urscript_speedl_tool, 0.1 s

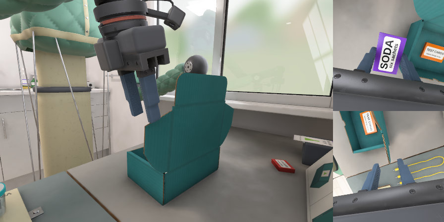R -37 47 269, 18 96 23, 68 5 -73, 39. L 145 142 581, 18 97 -16, -69 0 -72, 52. Base. Camera 1004, 0 17 99, 100 -2 0

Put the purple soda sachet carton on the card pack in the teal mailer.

speedl(in_tool([0.000, 0.000, 0.000, 0.00, 0.00, 0.00]), a=5) # right
rq_move(165) # right
speedl(in_tool([-0.004, 0.225, -0.021, -0.05, 0.02, 0.13]), a=5) # left
rq_move(141) # left
set_base([0.000, 0.000, 0.00])
